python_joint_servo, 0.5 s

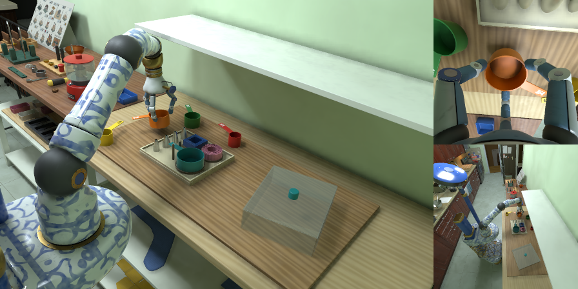R joints -18 48 25 65 -25 72 -110, 571 280 950, 4 -8 -100, -90 44 -7, 73, tips 0 -44 147, 39 22 146, -39 22 147. Torso joints 516. Base. Camera -216 -694 1585, 65 55 -52, 68 -73 6
arm.servo_j([-0.314, 0.844, 0.431, 1.130, -0.430, 1.256, -1.928])
arm.gripper.move(0.073)
arm.move_thumb(0.000, -0.044, 0.147)
arm.move_index(0.039, 0.022, 0.146)
arm.move_middle(-0.039, 0.022, 0.147)
torso.move(0.516)
base.move(0.000, 0.000, 0.000)

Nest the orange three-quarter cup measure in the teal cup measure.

arm.servo_j([-0.215, 0.630, 0.363, 1.358, -0.345, 1.255, -1.663])
arm.gripper.move(0.058)
arm.move_thumb(0.000, -0.037, 0.146)
arm.move_index(0.028, 0.017, 0.145)
arm.move_middle(-0.028, 0.016, 0.145)
